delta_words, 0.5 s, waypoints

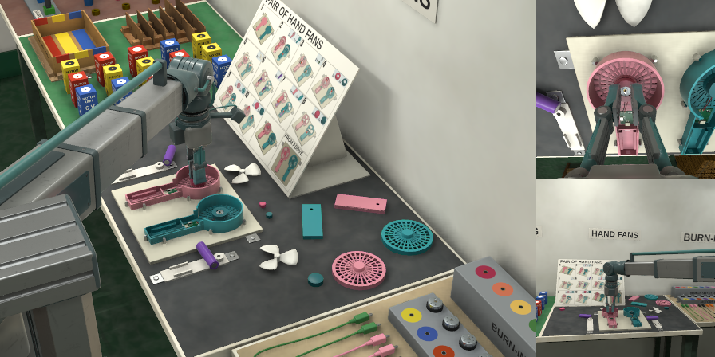R -155 1043 1499, 0 100 1, 42 1 -91, 12. Camera 1084, -1 58 82, 100 1 0

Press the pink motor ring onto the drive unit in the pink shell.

R down 16 tipaway 0 close 1
